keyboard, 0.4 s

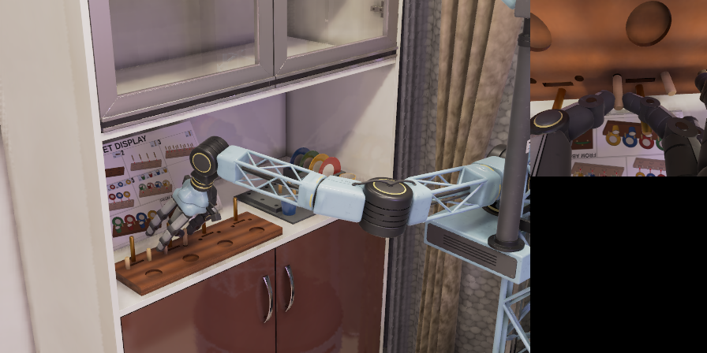R -233 895 1822, -31 90 30, -78 -6 -62, 5, tips 0 -16 175, 30 95 176, 0 13 177, -30 95 177. Camera 970, 0 37 93, 100 1 0

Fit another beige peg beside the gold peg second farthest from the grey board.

> f11 x5
